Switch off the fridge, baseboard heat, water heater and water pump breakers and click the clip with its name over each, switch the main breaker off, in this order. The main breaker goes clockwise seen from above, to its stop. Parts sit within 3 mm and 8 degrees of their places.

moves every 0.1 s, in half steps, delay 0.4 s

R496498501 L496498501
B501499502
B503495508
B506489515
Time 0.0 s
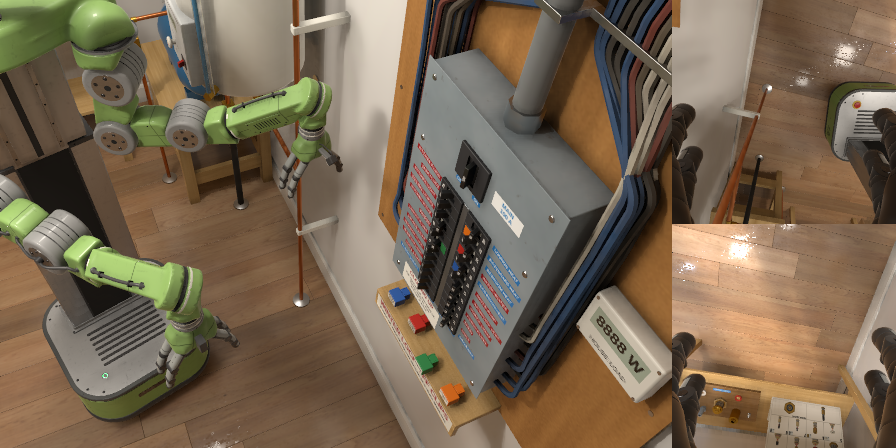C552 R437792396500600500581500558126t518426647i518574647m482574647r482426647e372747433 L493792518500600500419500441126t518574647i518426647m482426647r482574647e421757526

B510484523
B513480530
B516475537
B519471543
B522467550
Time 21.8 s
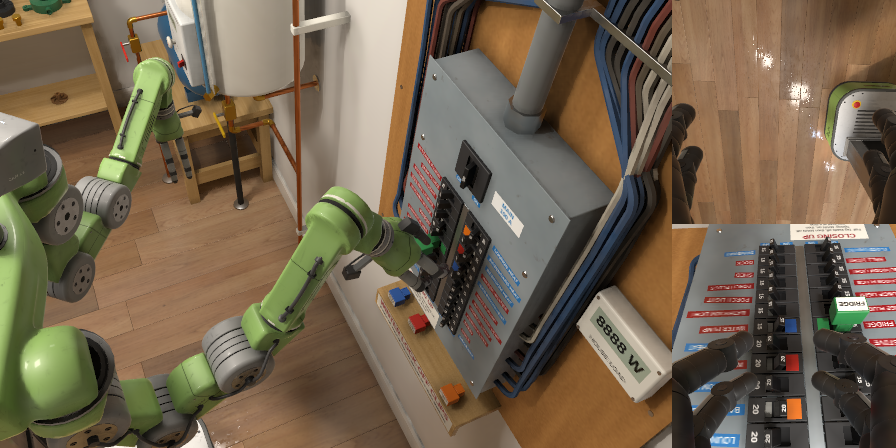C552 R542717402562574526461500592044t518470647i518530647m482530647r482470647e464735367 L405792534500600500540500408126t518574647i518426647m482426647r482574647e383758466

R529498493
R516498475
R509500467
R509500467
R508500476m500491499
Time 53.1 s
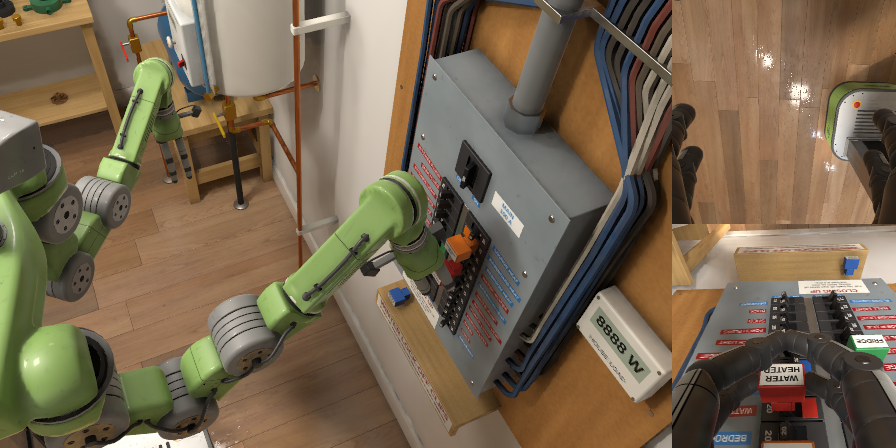C552 R544725400536592514462501592000t518497645i518506645m482521646r482474646e468717367 L405792534500600500540500408126t518574647i518426647m482426647r482574647e383757466

R507498502
R507498502
R507500502
R507498502
R505498502
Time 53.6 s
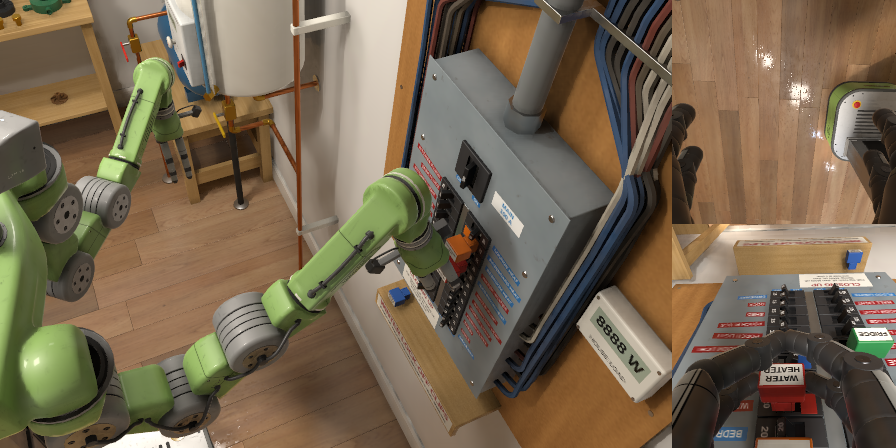C552 R547725401537592514462501592000t518497645i518506645m482521646r482474646e470717368 L405792534500600500540500408126t518574647i518426647m482426647r482574647e383757466

R504498500
hold
hold
R499498498
R497498497
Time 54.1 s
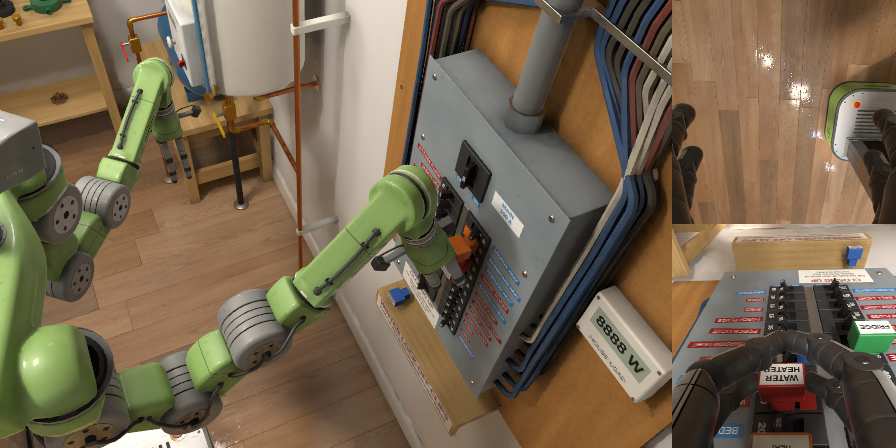C552 R548725403537592514462501592000t518497645i518506645m482521646r482474646e472717369 L405792534500600500540500408126t518574647i518426647m482426647r482574647e383757466

R496498495
hold
hold
hold
R497498497
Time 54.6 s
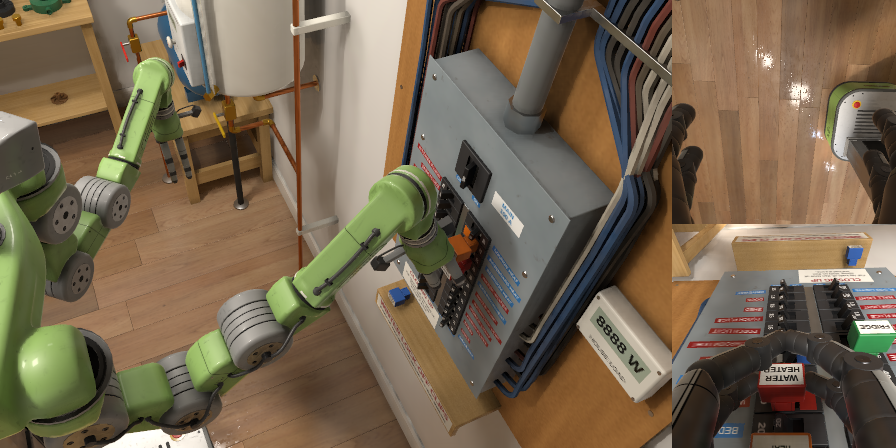C552 R548725402537592514461501592000t518497645i518506645m482521646r482474646e471717369 L406792534500600500540500408126t518574647i518426647m482426647r482574647e383757466

R494498496
hold
hold
R494496496
hold
hold
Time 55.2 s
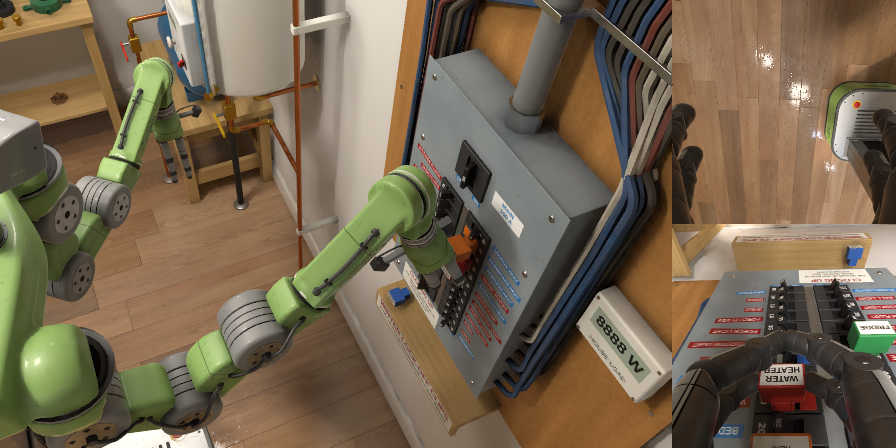C552 R548725402537592514461501592000t518497645i518506645m482521646r482474646e471717369 L406793534500600500540500408126t518574647i518426647m482426647r482574647e382757466

hold
R496496495t500528480
R500496496t500520486i500468476m500463480r500539481
Rt500498497i500494494m500484494r500519494
Rt500478501i500519500m500504500r500500501
Rt500475502i500525502m500508501r500496501
Rm500508501r500495501
hold
Rt500498500m500502500r500498500
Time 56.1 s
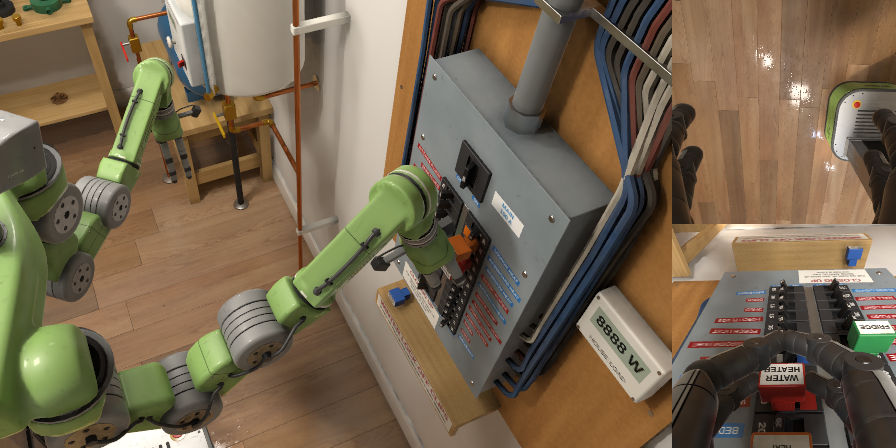C552 R548725402537592514461501592000t518495644i518505644m482522646r482474646e471717369 L405792534500600500540500408126t518574647i518426647m482426647r482574647e382757466

R499502498
Rr500500499
Rm500499500
hold
hold
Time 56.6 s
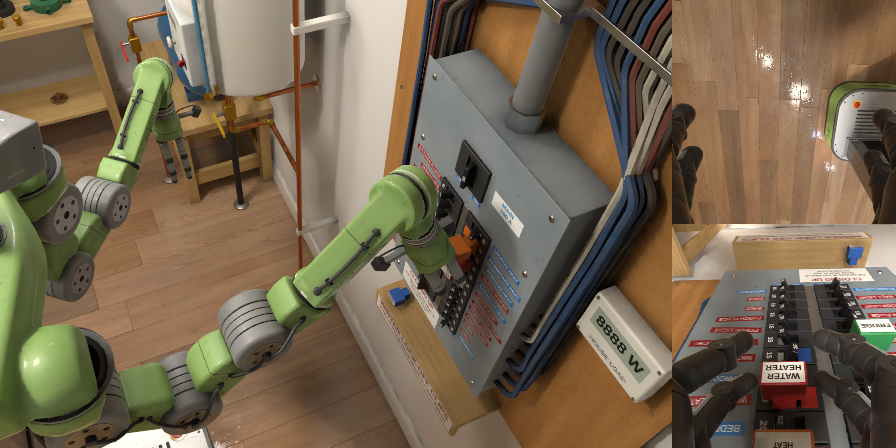C552 R549725402537592514462501592043t518470646i518529646m482531647r482470647e472717369 L405792534500600500540500408126t518574647i518426647m482426647r482574647e383757466

R476500488
R459504482501500497500
R463518482505500490500e464546484
R475534486509500479500
R490546491513500473500
R500550496514500469500
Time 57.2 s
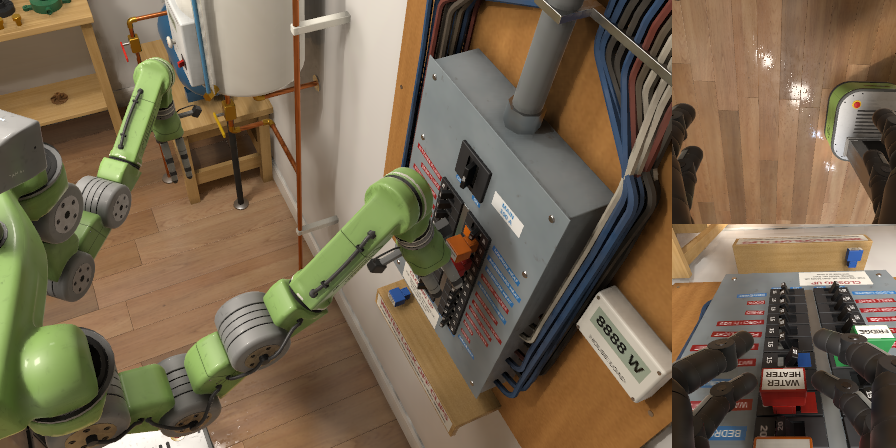C552 R545726401538591514462501592043t518470646i518530646m482530647r482470646e468719367 L406793534500600500540500408126t518574647i518426647m482426647r482574647e383757466

R506552498514498469500
R510544503513498472500
R524526508508500482500
R542512516504500494500
R550502519
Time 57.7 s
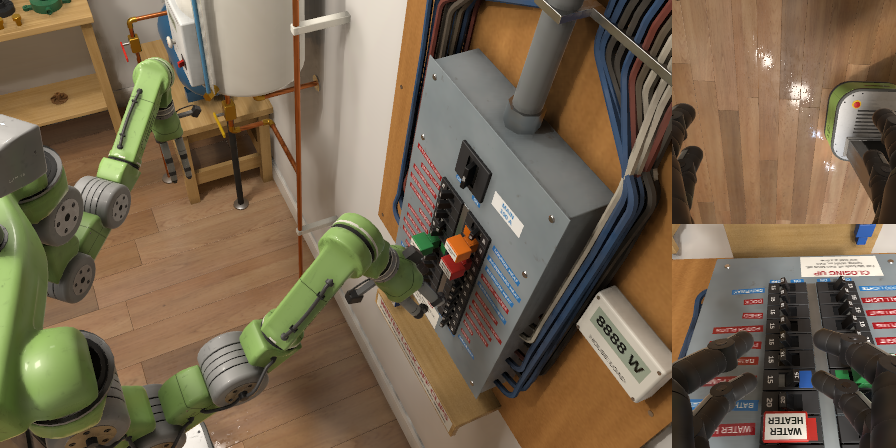C552 R543738400560576524461501592044t518470646i518530646m482530647r482470646e460748363 L405792534500600500540500408126t518574647i518426647m482426647r482574647e383757466

R548500514
R535498495
R519496476
R511496466e504494483
R510498464
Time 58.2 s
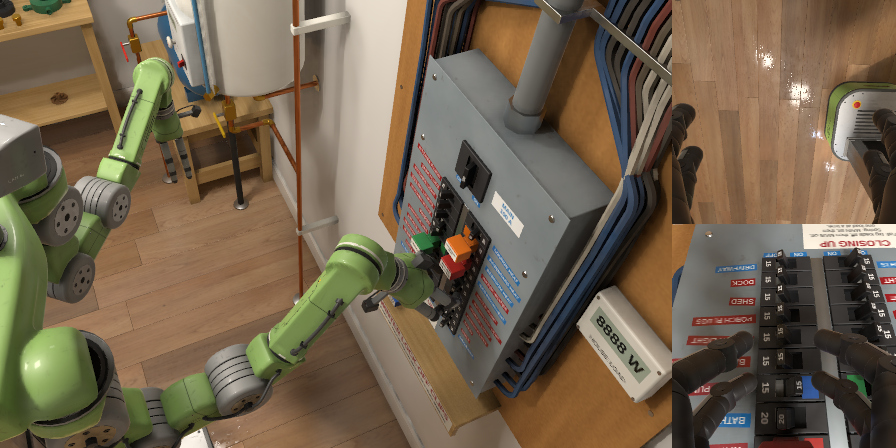C552 R553741404565571527461500592044t518470646i518530646m482530647r482470646e463753364 L405792534500600500540500408126t518574647i518426647m482426647r482574647e383757466

R507498474m500491498
Rm500488498
hold
Rm500489498
R498498494m500488498
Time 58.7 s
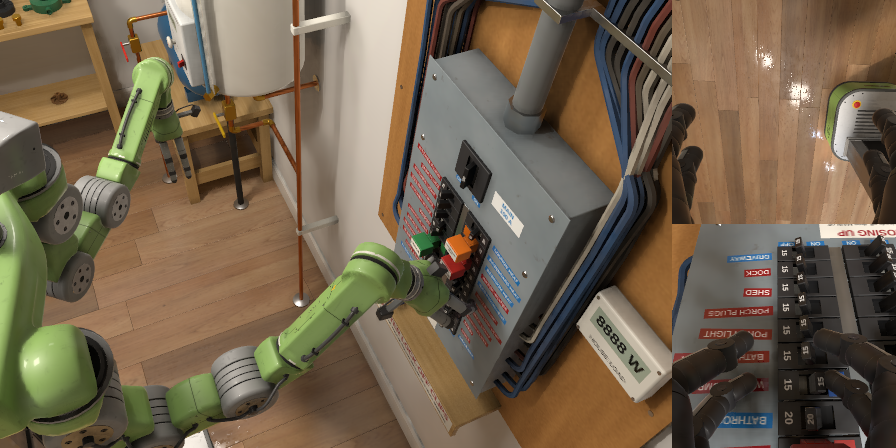C552 R558741399565571528461500592044t518470646i518530646m482537647r482470646e465751362 L405793534500600500540500408126t518574647i518426647m482426647r482574647e382757466

R481498490m500487498
R460498485m500487498
R435504480m500488498
R420514481m500499500
R433542511497500508500m500505501
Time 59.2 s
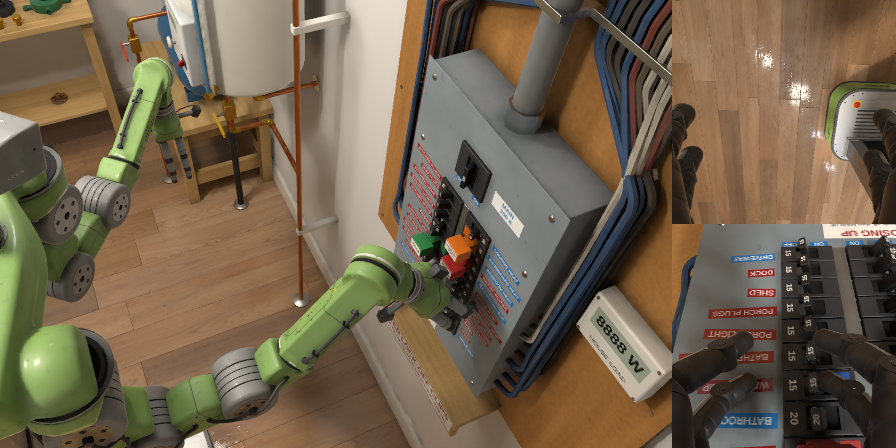C552 R556741398565570528461500592044t518470646i518530646m482532646r482470646e465752361 L405793535500600500540500408126t518574647i518426647m482426647r482574647e383757466

R459568544494500513500m500507501
R474580559495500515500m500505501
R477582562494500513500m500503501
R476582561494500513500
R473580558496500512500
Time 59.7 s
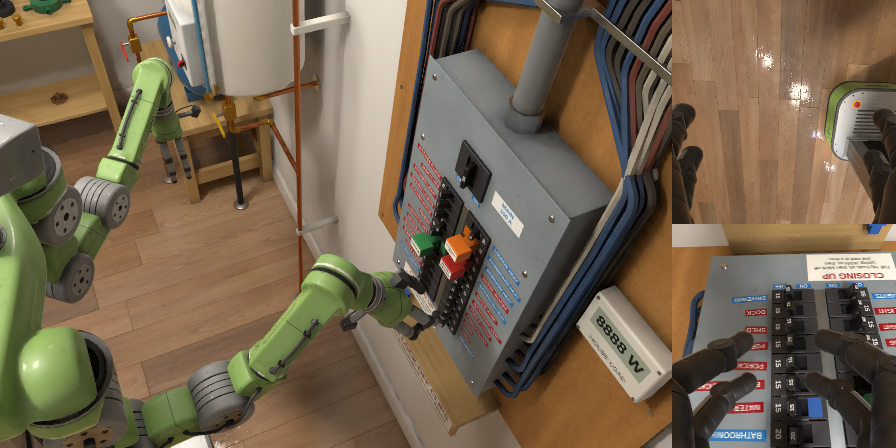C552 R540750400563573526461500592044t518470646i518530646m482527646r482470646e454761361 L405792534500600500540500408126t518574647i518426647m482426647r482574647e383757466

R473578558496500512500
R473580559496500512500
R476580561495500510500
R475582559495498510500
R475580559496498512500e494510524
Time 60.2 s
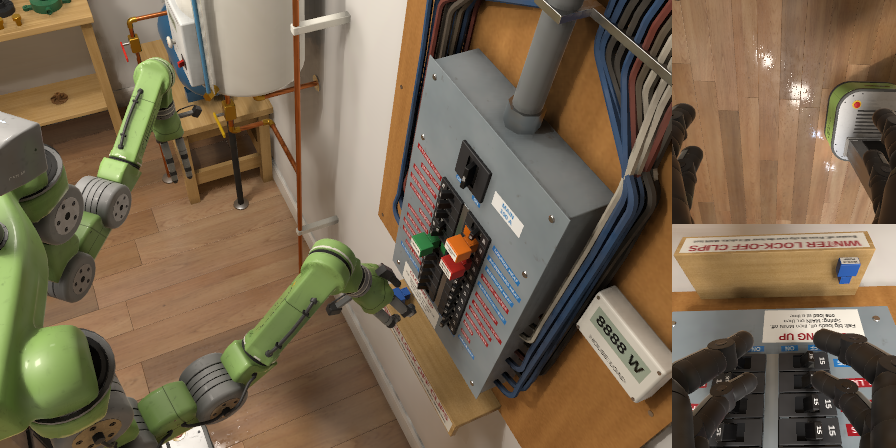C552 R534773417553582522462500592044t518470646i518530646m482530647r482470646e449768368 L405792534500600500540500408126t518574647i518426647m482426647r482574647e383757466

R477580558496500512500e497504525
R485580555498500511500
R494582552497500510500
R512580543
R529574532501498502500
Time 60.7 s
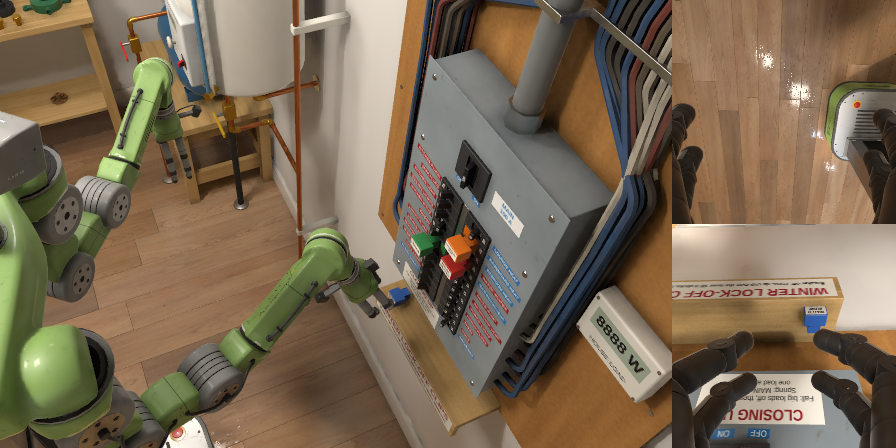C552 R528794433545588518461501592044t518470646i518530646m482530647r482470646e448771373 L405792534500600500540500408126t518574647i518426647m482426647r482574647e383757466

R531556520
R528536511
R516516502
R505502496
hold
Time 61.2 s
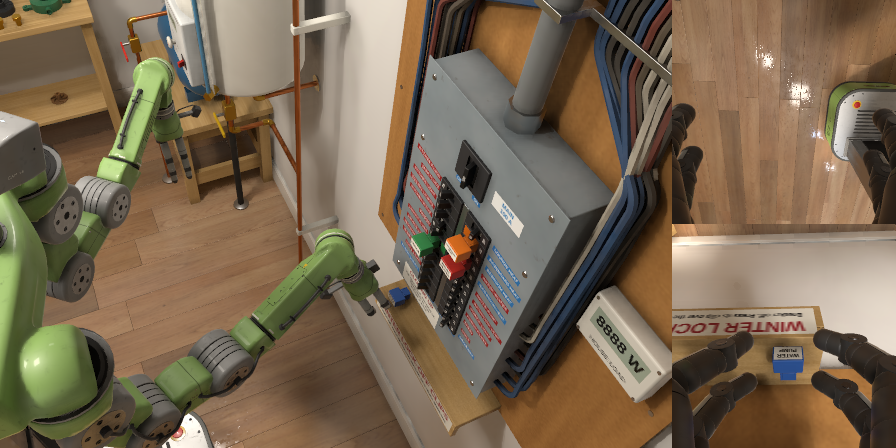C552 R531818446539591515461501592044t518470646i518530646m482530647r482470646e452772382 L405793534500600500540500408126t518574647i518426647m482426647r482574647e383757466

hold
hold
hold
hold
hold
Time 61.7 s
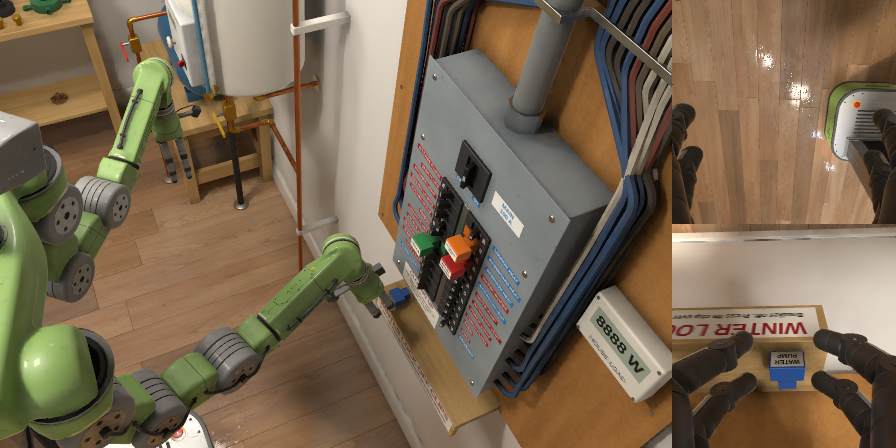C552 R533820446539591516461500592044t518470646i518530646m482530647r482470646e454772383 L405792534500600500540500408126t518574647i518426647m482426647r482574647e383757466

hold
R513512506
R525526514500502500500
R527530513
R523530510t500502500i500498500m500497500r500502500
R515520505502500499500t500504500i500496500m500495500r500504500
R506508500t500504500i500496500m500495500
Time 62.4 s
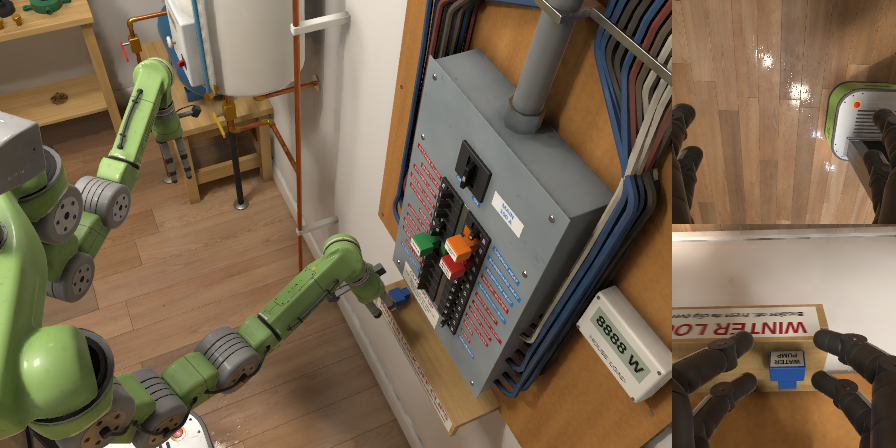C552 R534821447539591516461500592044t518470646i518530646m482530647r482470646e455771383 L405792534500600500540500408126t518574647i518426647m482426647r482574647e383757466

Rt500504500i500496500m500495500r500504500
Rt500504500i500496500m500495500r500504500
Rt500504500i500496500m500500499r500499500
Rt500504500i500496500m500501499r500499500
Rt500504500i500496500m500501500
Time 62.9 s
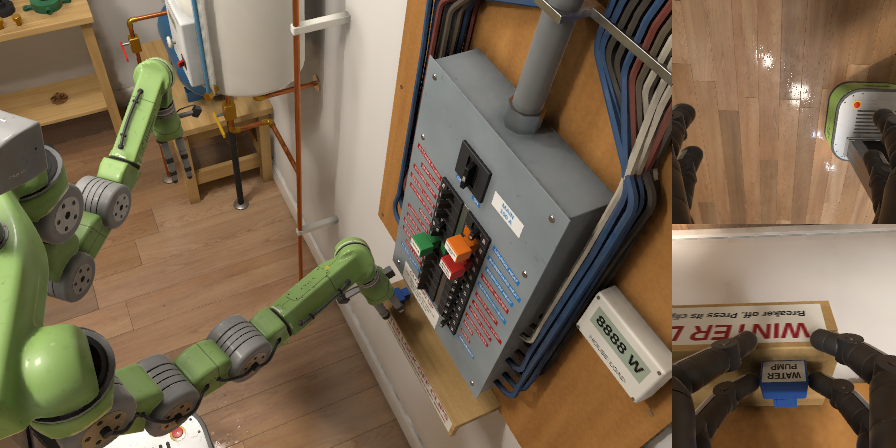C552 R540828450539591516462500592037t518474646i518527646m482526647r482473646e459768387 L405792534500600500540500408126t518574647i518426647m482426647r482574647e383757466

Rt500504500i500496500
Rt500504500i500496500
Rt500504500i500496500
Rt500504500i500496500
Rt500504500i500496500
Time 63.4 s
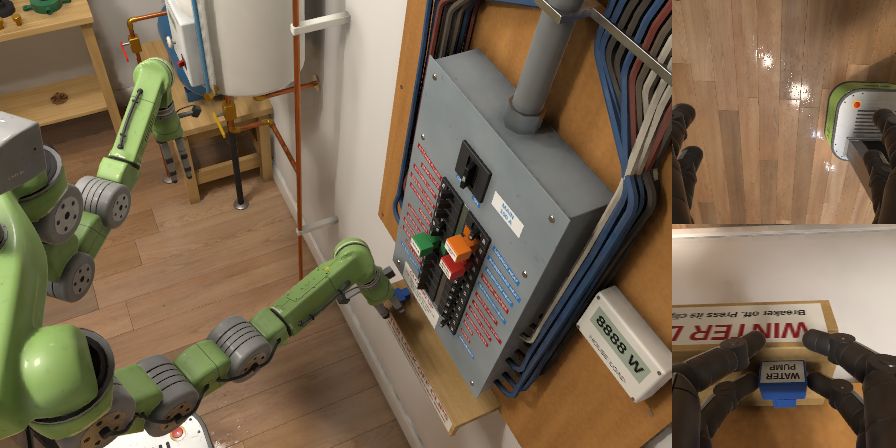C552 R540828450539591516462500592025t518480646i518521646m482526646r482472647e459768387 L405793534500600500540500408126t518574647i518426647m482426647r482574647e383757466

Rt500504500i500496500
Rt500504500i500496500
Rt500504500i500496500
Rt500504500i500496500
Rt500504500i500496500
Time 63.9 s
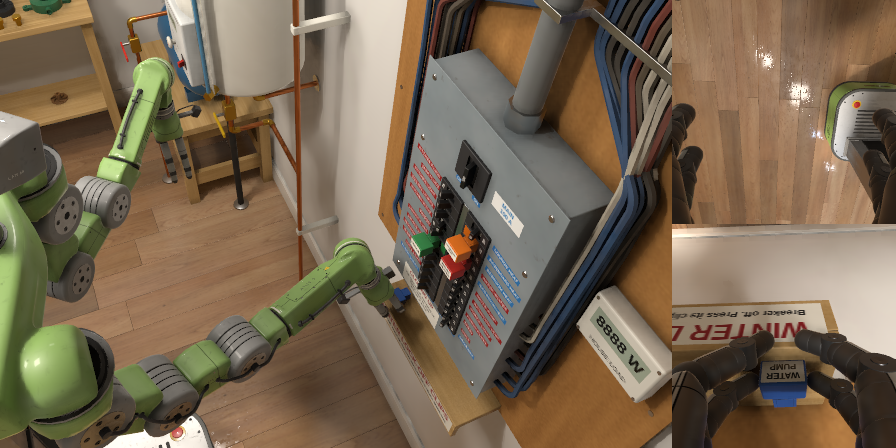C552 R540828450539591516462500592012t518487646i518515646m482526647r482472647e459768387 L405792534500600500540500408126t518574647i518426647m482426647r482574647e383757466

Rt500504500i500496500
Rt500503500i500496500
Ri500495500
Rt500507496i500489495m500487496r500512497
Rt500502500i500497500m500497500r500502500
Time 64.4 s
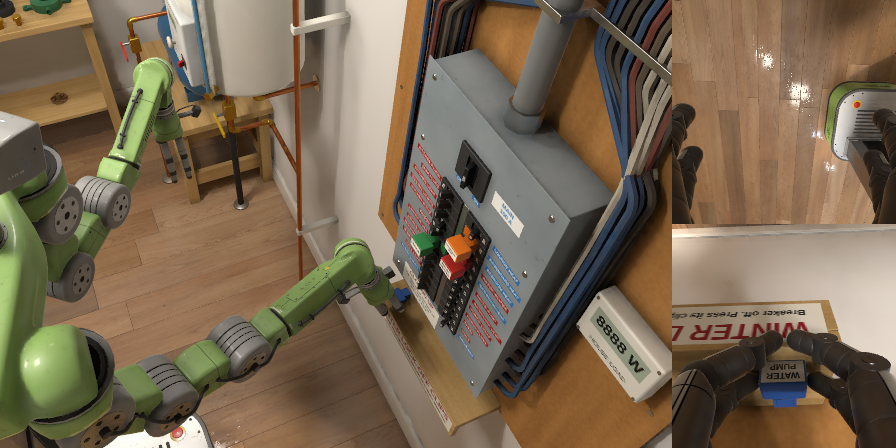C552 R540828450539591516462500592000t518493646i518509646m482526647r482472647e459768387 L405792534500600500540500408126t518574647i518426647m482426647r482574647e383757466

Rt500504498i500493497m500495498r500505499
Rt500516492i500476487m500477491r500523492
Rt500527482i500461471m500460479r500540480
Rt500531478i500456464m500454473r500546474
Ri500457464
Rm500456474
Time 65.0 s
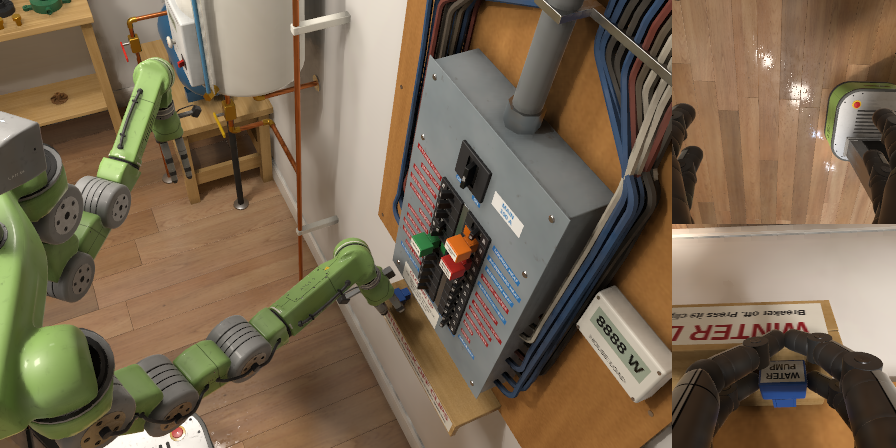C552 R540828450539591516462500592000t518495647i518507647m482524646r482473646e459768387 L405792534500600500540500408126t518574647i518426647m482426647r482574647e383757466

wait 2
R484482491
R470466484
R461454472
R457446461
R453438450
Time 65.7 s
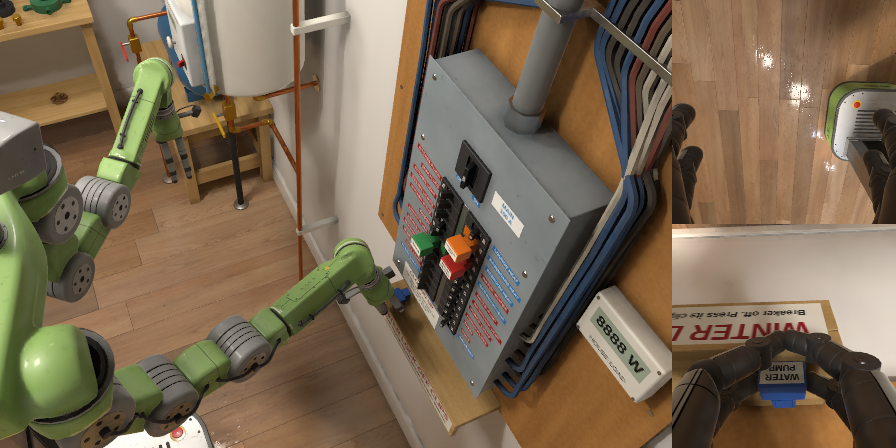C552 R539827449539591516462500592000t518497645i518506646m482522645r482475646e458769386 L405793534500600500540500408126t518574647i518426647m482426647r482574647e383757466

R455428444
R472420442
R489414444
R506410444
R518408446
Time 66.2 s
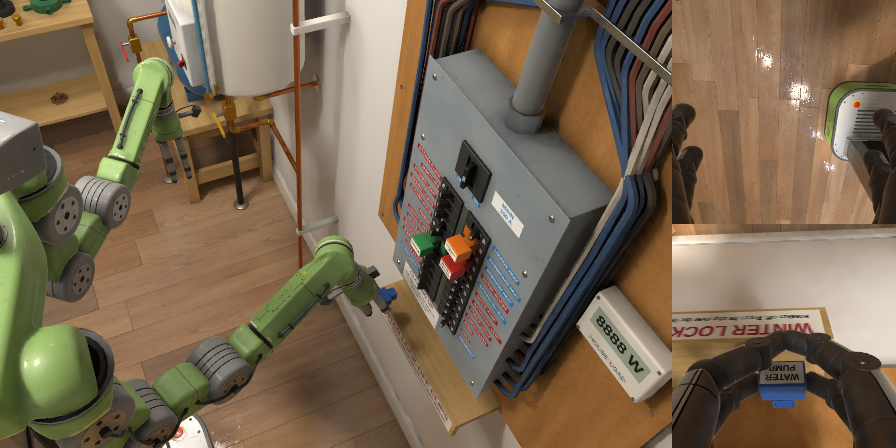C552 R527811439540590517462499592000t518497645i518506646m482522645r482475646e448775377 L405792534500600500540500408126t518574647i518426647m482426647r482574647e383757466

R522408446
R522408446
R522408446
R522408445
R522408445
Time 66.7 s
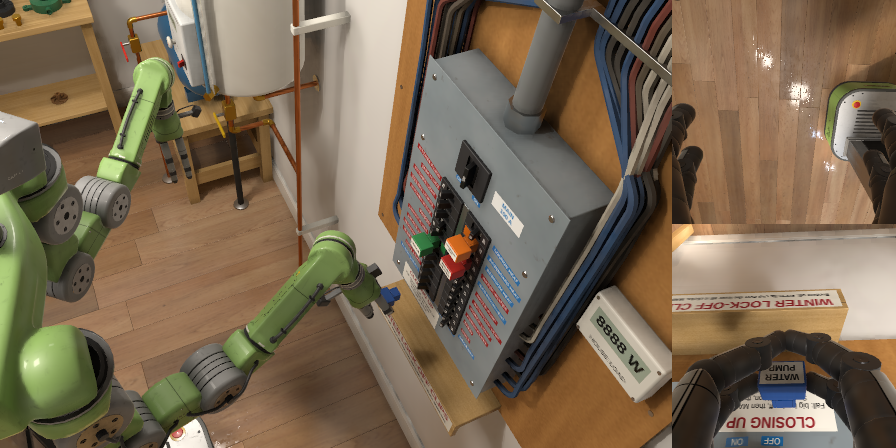C552 R529787424539590517462500592000t518497645i518506646m482522645r482475645e451767372 L405792534500600500540500408126t518574647i518426647m482426647r482574647e383757466

R520408447
R520408447
R520410447
R522412451
R521418455
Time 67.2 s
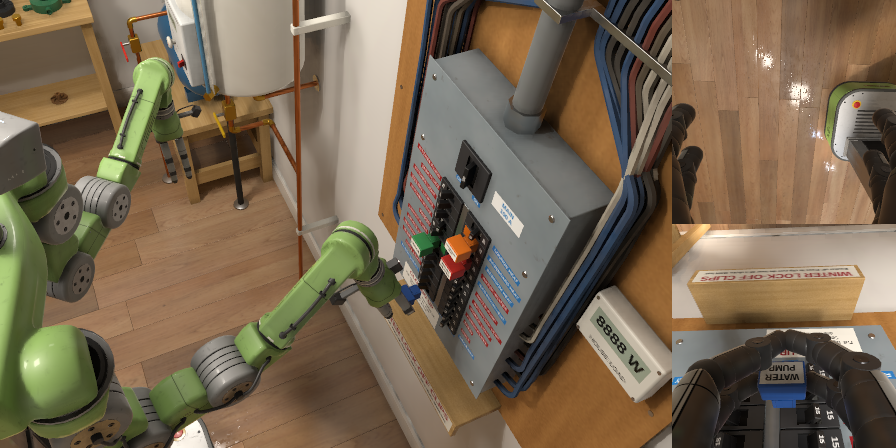C552 R535762410539590517462500592000t518497645i518506646m482522645r482475645e458752369 L405792534500600500540500408126t518574647i518426647m482426647r482574647e383757466

R526440473
R528466494e520458501 Le501502502
R517484500
hold
hold
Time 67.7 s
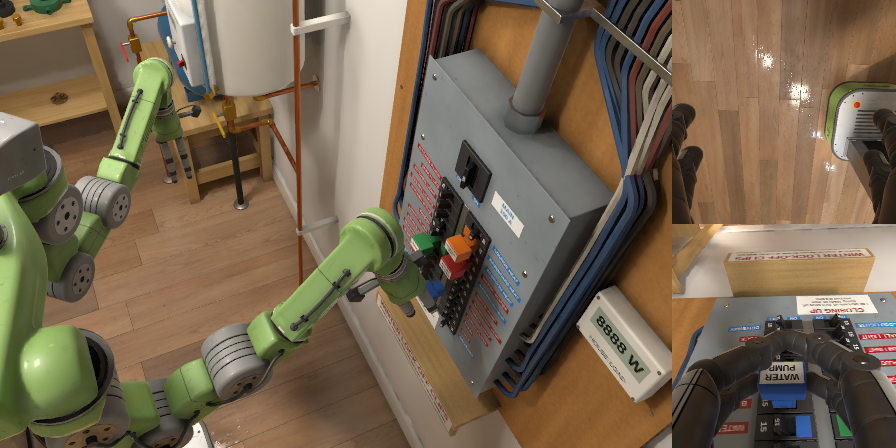C552 R542740399539591516462500592000t518497645i518506646m482522645r482475645e465734365 L405792534500600500540500408126t518574647i518426647m482426647r482574647e383757466

hold
hold
R499500498
hold
hold
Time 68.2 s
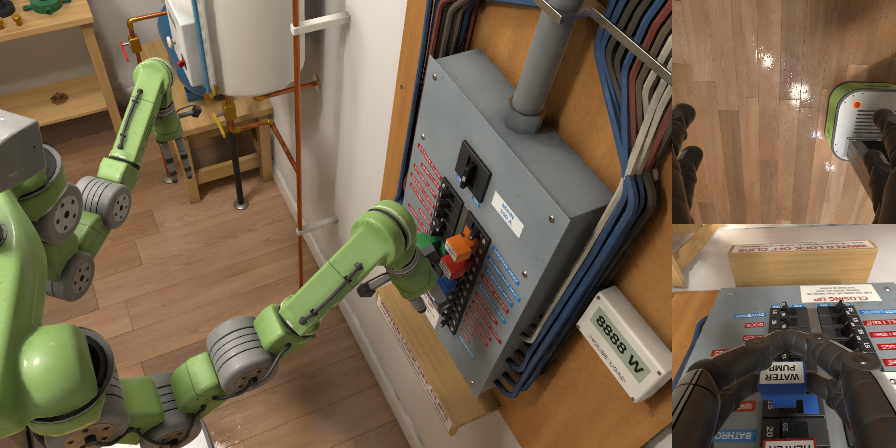C552 R544738399539591516462500592000t518497645i518506646m482522645r482475645e466731365 L405792534500600500540500408126t518574647i518426647m482426647r482574647e383757466

hold
R499498498499500498500
R501500502500502496500
R504502505500504496500
R508500503
R509498501
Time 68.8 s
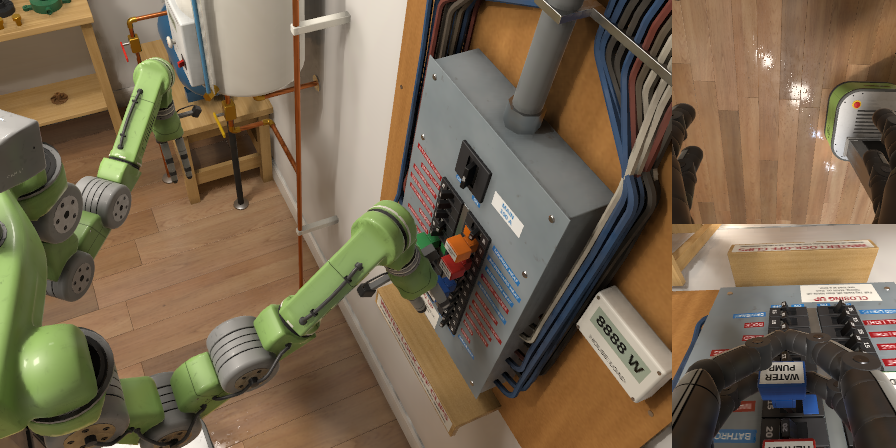C552 R544738400539591516462500592000t518497645i518506646m482522645r482475645e466731366 L405792534500600500540500408126t518574647i518426647m482426647r482574647e383757466

R509498501
R507498502
R507500502
R508498503
R508498503
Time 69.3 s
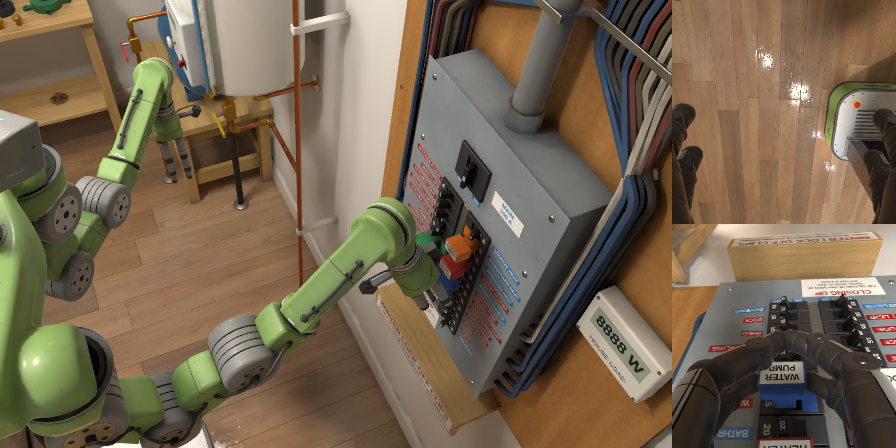C552 R546739401541590515463501593000t518497645i518506646m482522645r482475645e467732367 L405792534500600500540500408126t518574647i518426647m482426647r482574647e383757466

R505498502
R505498502
R504498500
R504498500
R504498499
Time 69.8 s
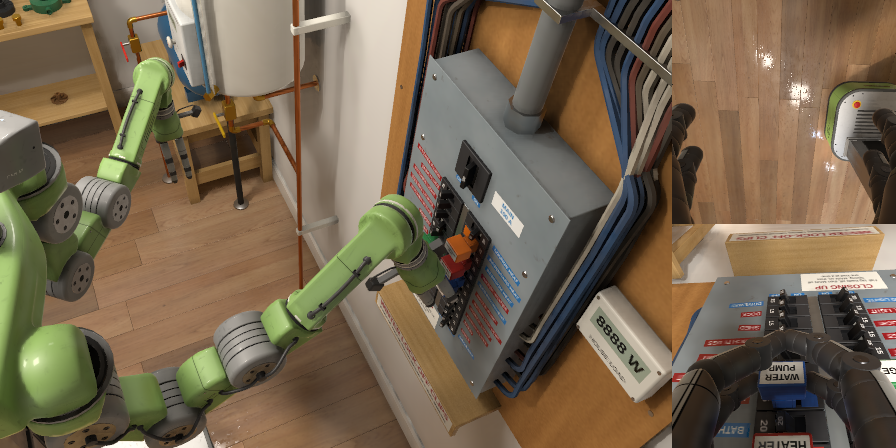C552 R549739403541590515463501593000t518497645i518506646m482522645r482475645e469731368 L405792534500600500540500408126t518574647i518426647m482426647r482574647e383757466

R499498498
R499498496
R497498497
hold
R497498497
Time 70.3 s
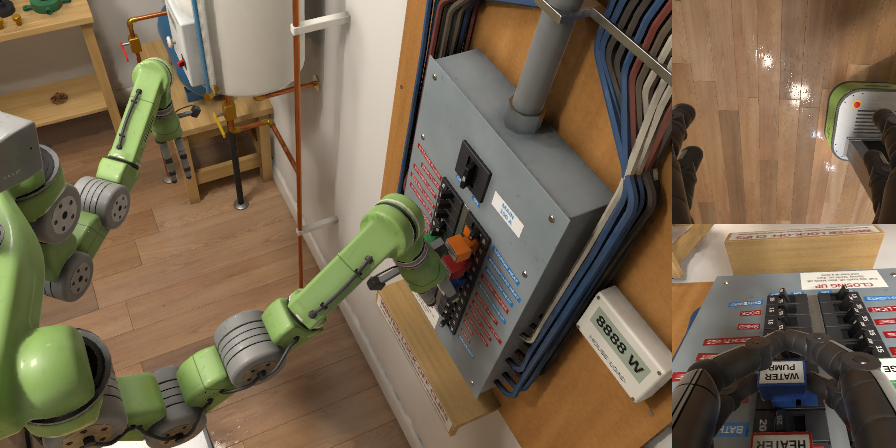C552 R549739403541590515463501593000t518497645i518506646m482522645r482475645e469731368 L405792534500600500540500408126t518574647i518426647m482426647r482574647e383757466

hold
R497498497
hold
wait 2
R495498498
hold
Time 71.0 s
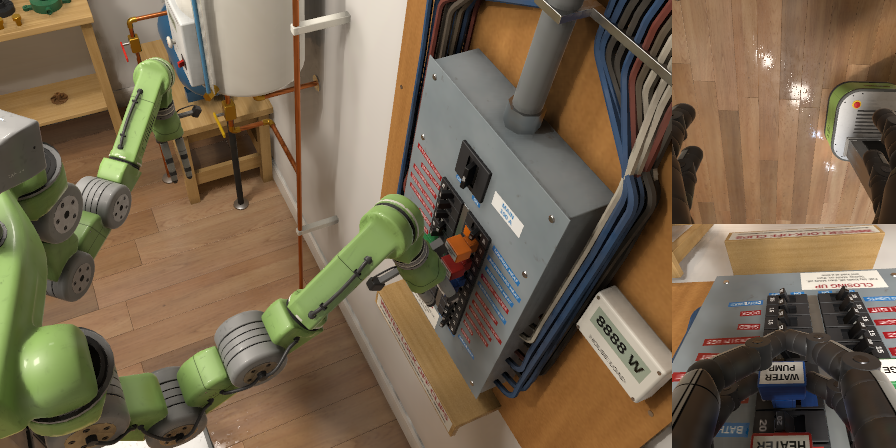C552 R549739403541590515463501593000t518497645i518506646m482522645r482475646e469731368 L405792534500600500540500408126t518574647i518426647m482426647r482574647e383757466

hold
R494498496
Ri500457465
R497498497t500521485i500466474m500463481r500538481
R500498496t500498496i500492492m500484494r500519494
Rt500478501i500519500m500504500r500500501
Rt500476502i500525502m500508501r500495501
Rt500480503m500508501r500495501
Rr500495500
Rm500502500r500498500
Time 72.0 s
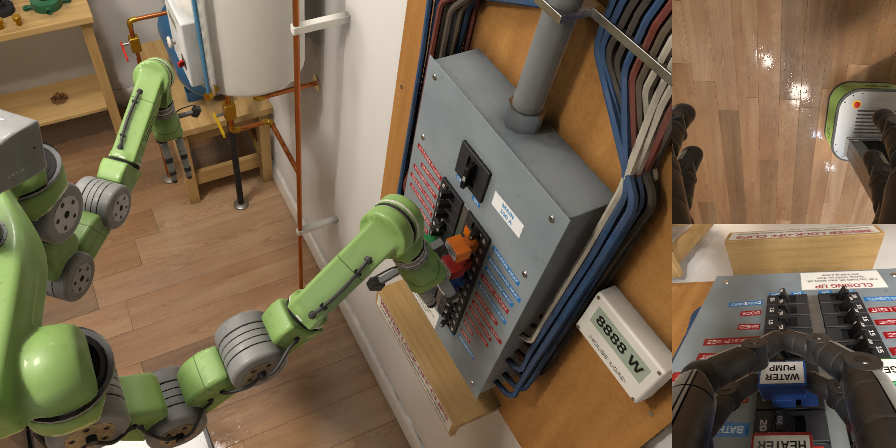C552 R549739403541590515463501593000t518490644i518506643m482524646r482474646e469731368 L405792534500600500540500408126t518574647i518426647m482426647r482574647e382757466

Rm500499500
R489498494r500501500
R469498486
R457486482501500497500
R459456492505500490500
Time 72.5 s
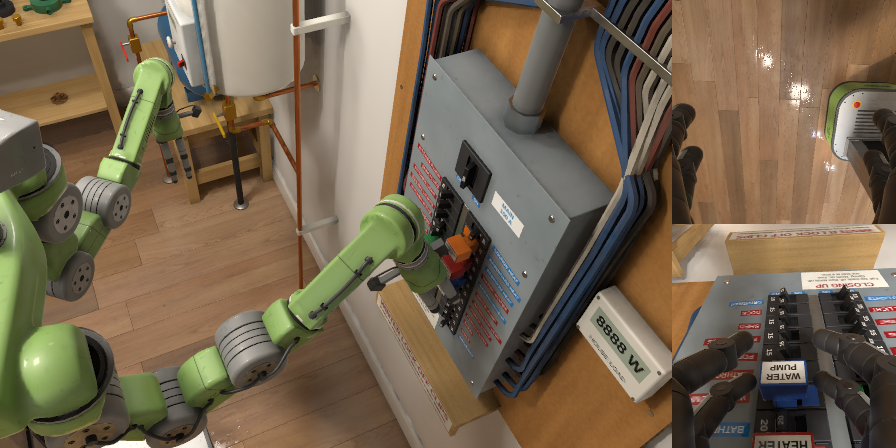C552 R549739403541590515463501593043t518470647i518529647m482531647r482469647e469731368 L405792534500600500540500408126t518574647i518426647m482426647r482574647e383757466

R469428508507498485500
R479408519507498480500
R486396525510498477500
R489394528512498476500
R488394526512498476500
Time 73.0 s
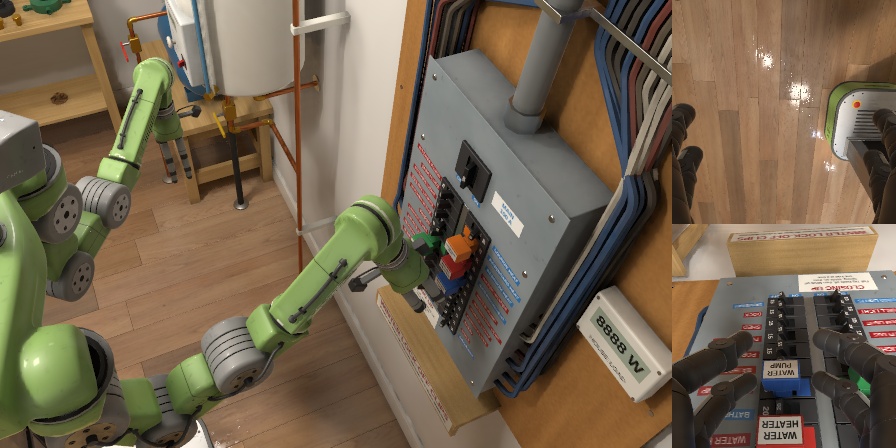C552 R541732401547587518463501593043t518470647i518529647m482530647r482470647e463733366 L405792534500600500540500408126t518574647i518426647m482426647r482574647e383757466

R488394524512498474500
R490400523510500477500
R495416521509500479500
R509440518507498485500
R531470518
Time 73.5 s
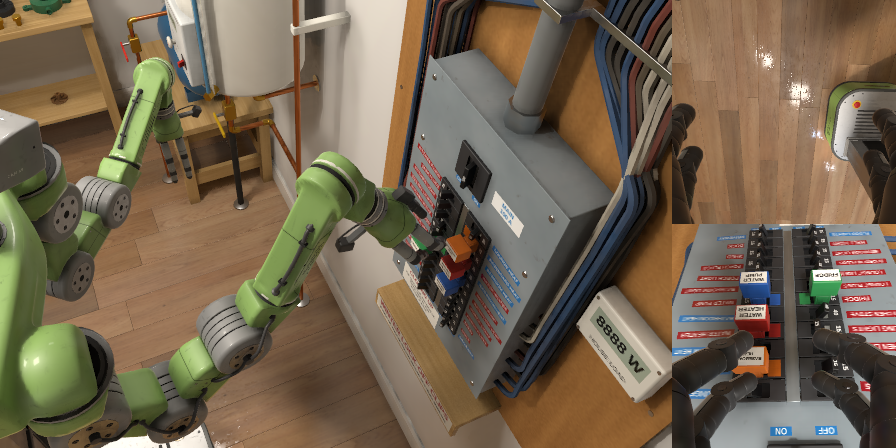C552 R538703409564572526462500592043t518470647i518529647m482530647r482470647e463724371 L405793534500600500540500408126t518574647i518426647m482426647r482574647e383757466

R546490519503500497500
R548498518
R533500519
R509500522
R490498525
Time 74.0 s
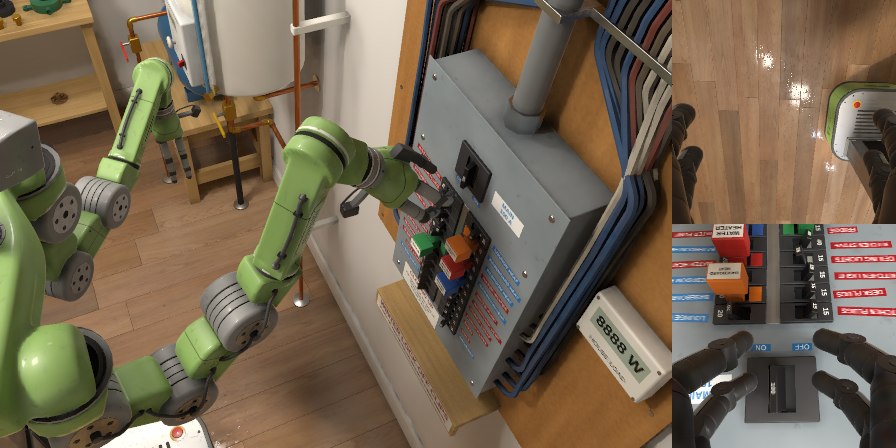C552 R542687416572562530461500592043t518470647i518530647m482530647r482470647e465715376 L405792534500600500540500408126t518574647i518426647m482426647r482574647e383757466

R484498525
R483500528r500505499
R482500532r500511499
R484500530r500517498
R487502522r500524498
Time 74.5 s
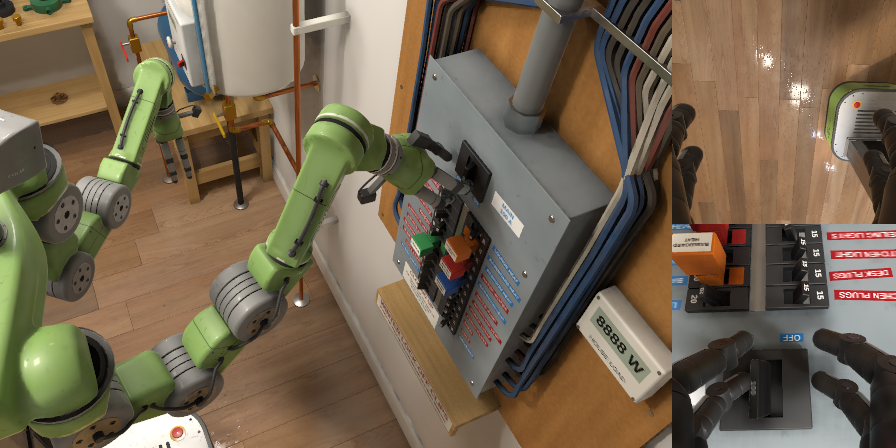C552 R548687422573562530462500592043t518470647i518530647m482530647r482463647e468713380 L405792534500600500540500408126t518574647i518426647m482426647r482574647e383757466

R489502517r500531497
Rr500535496
Rr500536494
Rr500532493
Rr500534492
